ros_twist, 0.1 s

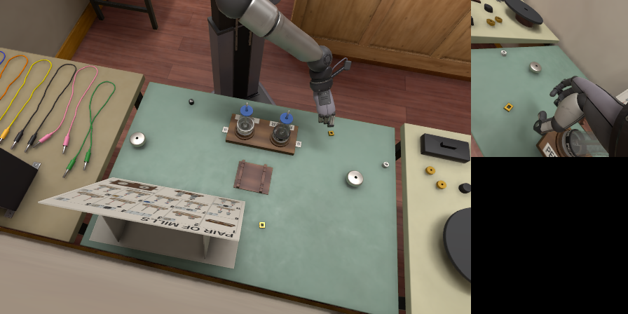R 557 -26 125, 7 23 -97, 93 -37 -2, 22, tips 13 14 91, 14 63 91, 5 36 62, -9 34 55. Base. Camera 849 -522 897, -36 20 -91, 46 89 2

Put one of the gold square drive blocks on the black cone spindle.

twist: {linear: {x: 0.032, y: 0.085, z: -0.174}, angular: {x: 0.15, y: -0.13, z: 0.33}}
gripper: {position: 0.017}
thumb: {thumb_x: 0.000, thumb_y: -0.016, thumb_z: 0.001}
index: {index_x: 0.000, index_y: 0.000, index_z: 0.000}
middle: {middle_x: 0.000, middle_y: 0.000, middle_z: 0.012}
ring: {ring_x: -0.003, ring_y: 0.000, ring_z: 0.011}
cmd_vel: {linear: {x: 0.000, y: 0.000}, angular: {z: 0.00}}
